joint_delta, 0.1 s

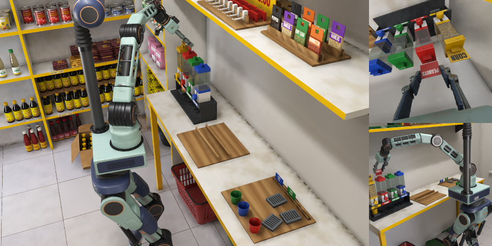R joints -70 41 -6 55 -34 65 68, 457 585 383, 65 8 -75, -13 99 0, 57. Torso joints 369. Base. Camera -9 -1430 1226, 17 81 -56, 97 -23 -3

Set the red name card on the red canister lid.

R499500499506499495504496
